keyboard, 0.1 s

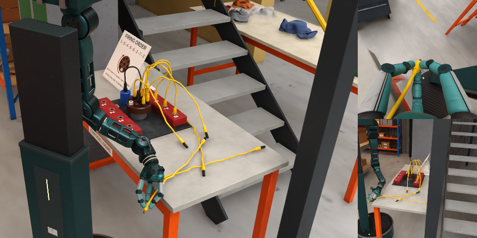R -55 1110 1270, -10 70 -71, -91 23 35, 12, tips 0 -15 151, 12 7 152, -12 7 151. Base. Camera 1952, 3 50 87, 100 -6 0

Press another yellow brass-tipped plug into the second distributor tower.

> a3 r10 s3 e1 l2 x12 thumb 0 5 -3 index -7 -5 -6 middle 6 -4 -5
